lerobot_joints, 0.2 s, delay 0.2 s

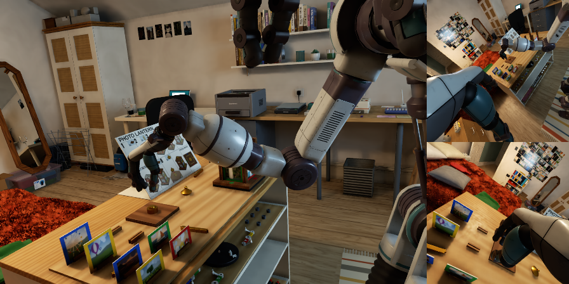R joints 31 12 -19 109 -6 -95 37, 688 -164 188, 2 -1 -100, 94 -35 3, 22, tips 21 37 153, 34 79 155, 9 79 154. L joints 90 127 -56 135 132 -72 -32, 247 455 572, 0 1 -100, -71 70 0, 119, tips 22 14 152, 30 -130 154, 6 -130 154. Torso joints 558. Base. Camera 294 758 568, 17 -95 -25, -98 -16 -8
{"right_j1.pos": 31.0, "right_j2.pos": 12.0, "right_j3.pos": -19.1, "right_j4.pos": 108.7, "right_j5.pos": -5.9, "right_j6.pos": -95.4, "right_j7.pos": 37.4, "right_grip.pos": 19, "right_thumb_x.pos": 21.1, "right_thumb_y.pos": 36.9, "right_thumb_z.pos": 153.1, "right_index_x.pos": 33.8, "right_index_y.pos": 79.3, "right_index_z.pos": 154.5, "right_middle_x.pos": 8.7, "right_middle_y.pos": 79.3, "right_middle_z.pos": 154.0, "left_j1.pos": 89.6, "left_j2.pos": 126.8, "left_j3.pos": -55.9, "left_j4.pos": 135.1, "left_j5.pos": 132.3, "left_j6.pos": -72.3, "left_j7.pos": -32.4, "left_grip.pos": 100, "left_thumb_x.pos": 21.5, "left_thumb_y.pos": 13.7, "left_thumb_z.pos": 151.9, "left_index_x.pos": 29.9, "left_index_y.pos": -129.6, "left_index_z.pos": 153.6, "left_middle_x.pos": 5.8, "left_middle_y.pos": -130.2, "left_middle_z.pos": 154.5, "t1.pos": 558.2, "forward.pos": 0.0, "left.pos": 0.0, "turn_left.pos": 0.0}

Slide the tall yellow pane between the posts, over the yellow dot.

{"right_j1.pos": 41.8, "right_j2.pos": 11.8, "right_j3.pos": -33.0, "right_j4.pos": 95.3, "right_j5.pos": -2.3, "right_j6.pos": -92.6, "right_j7.pos": 49.6, "right_grip.pos": 19, "right_thumb_x.pos": 21.1, "right_thumb_y.pos": 37.0, "right_thumb_z.pos": 153.1, "right_index_x.pos": 33.8, "right_index_y.pos": 79.3, "right_index_z.pos": 154.5, "right_middle_x.pos": 8.7, "right_middle_y.pos": 79.4, "right_middle_z.pos": 154.0, "left_j1.pos": 89.5, "left_j2.pos": 126.7, "left_j3.pos": -56.1, "left_j4.pos": 135.1, "left_j5.pos": 132.3, "left_j6.pos": -72.2, "left_j7.pos": -32.5, "left_grip.pos": 100, "left_thumb_x.pos": 21.5, "left_thumb_y.pos": 13.7, "left_thumb_z.pos": 151.9, "left_index_x.pos": 29.9, "left_index_y.pos": -129.6, "left_index_z.pos": 153.6, "left_middle_x.pos": 5.8, "left_middle_y.pos": -130.1, "left_middle_z.pos": 154.5, "t1.pos": 559.0, "forward.pos": 0.0, "left.pos": 0.0, "turn_left.pos": 0.0}
